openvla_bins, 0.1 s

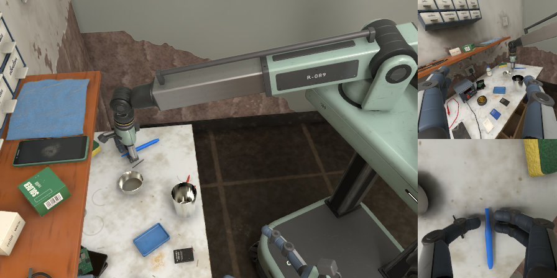R -271 51 1135, -12 65 75, -57 -67 49, 20, tips 0 -19 129, 12 18 131, -12 18 131. L 75 208 600, -83 -37 42, 54 -39 74, 126, tips 0 75 145, 12 -74 147, -12 -74 147. Camera 902, 1 -65 -76

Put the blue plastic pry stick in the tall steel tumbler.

128 129 129 128 128 128 41 128 128 128 128 128 128 128 128 128 128 128 128 128 128 128 255 128 128 128 128 128 128 128 128 128
